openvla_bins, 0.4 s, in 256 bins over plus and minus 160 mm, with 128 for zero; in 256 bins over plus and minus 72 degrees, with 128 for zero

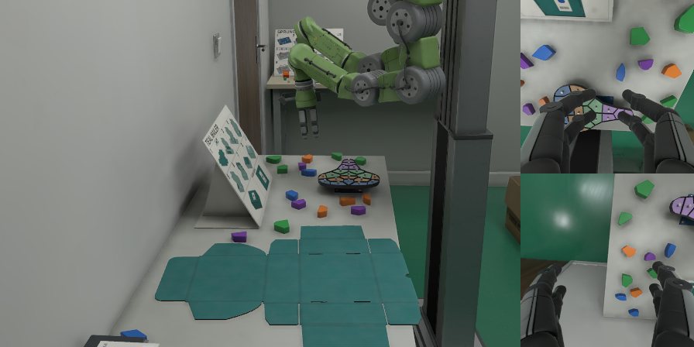R 176 -280 2403, 4 94 33, -3 33 -94, 126, tips 18 -74 147, 18 74 147, -18 74 147, -18 -74 147. L 169 -138 2162, 15 94 32, 9 -33 94, 37, tips 18 29 147, 18 -24 147, -18 -24 147, -18 24 147. Base. Camera 769, -3 -94 -34

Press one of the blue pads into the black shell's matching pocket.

128 128 128 128 128 128 255 128 128 128 128 128 128 128 128 128 128 128 128 135 147 149 128 130 125 40 128 117 127 128 137 125 128 137 125 128 119 125 128 128 128
